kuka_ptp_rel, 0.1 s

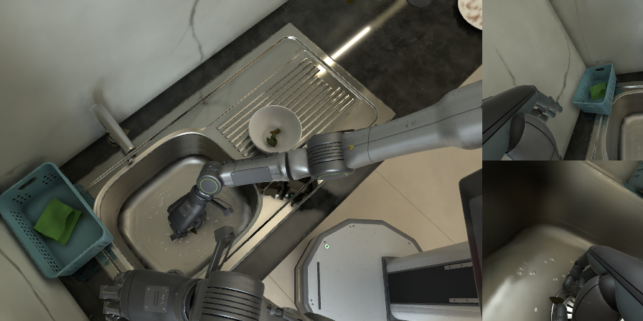R joints 37 4 34 46 -44 -53, 723 -131 7, -5 13 -99, 79 62 4, 12, tips 20 35 128, 21 77 130, 7 52 88, -12 48 79, -25 46 71. L joints 52 -9 102 -12 -110 12, 723 53 500, 9 -3 -100, -100 1 -9, 114, tips 18 13 147, 25 -124 148, 5 -124 149, -15 -125 145, -33 -123 122. Torso joints 829. Camera 599 69 1201, -2 -35 -94, -100 -4 4

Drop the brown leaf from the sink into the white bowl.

R: PTP_REL {A1 -0.02, A2 -0.02, A3 0.00, A4 -0.09, A5 0.13, A6 0.18}
R: GRIP(12.1)
